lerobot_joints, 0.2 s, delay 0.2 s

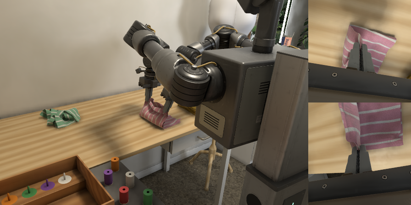R joints 101 -5 -105 102 -64 -9 7, 469 82 873, 23 20 -95, 19 -97 -16, 3. L joints 105 2 -122 70 -68 22 -13, 616 107 880, 3 7 -100, 17 -98 -7, 4. Torso joints 665. Base. Camera -509 697 1392, 81 -45 -39, -47 -88 4
{"right_j1.pos": 101.2, "right_j2.pos": -5.3, "right_j3.pos": -105.3, "right_j4.pos": 101.7, "right_j5.pos": -64.3, "right_j6.pos": -8.7, "right_j7.pos": 6.7, "right_grip.pos": 3, "left_j1.pos": 105.3, "left_j2.pos": 2.0, "left_j3.pos": -122.3, "left_j4.pos": 69.7, "left_j5.pos": -68.4, "left_j6.pos": 21.9, "left_j7.pos": -12.7, "left_grip.pos": 3, "t1.pos": 664.8, "forward.pos": 0.0, "left.pos": 0.0, "turn_left.pos": 0.0}

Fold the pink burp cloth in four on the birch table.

{"right_j1.pos": 101.0, "right_j2.pos": -9.6, "right_j3.pos": -104.8, "right_j4.pos": 97.6, "right_j5.pos": -63.7, "right_j6.pos": -7.7, "right_j7.pos": 3.2, "right_grip.pos": 0, "left_j1.pos": 105.8, "left_j2.pos": 8.7, "left_j3.pos": -121.3, "left_j4.pos": 76.0, "left_j5.pos": -69.1, "left_j6.pos": 19.2, "left_j7.pos": -9.7, "left_grip.pos": 5, "t1.pos": 664.8, "forward.pos": 0.6, "left.pos": 0.0, "turn_left.pos": -3.2}
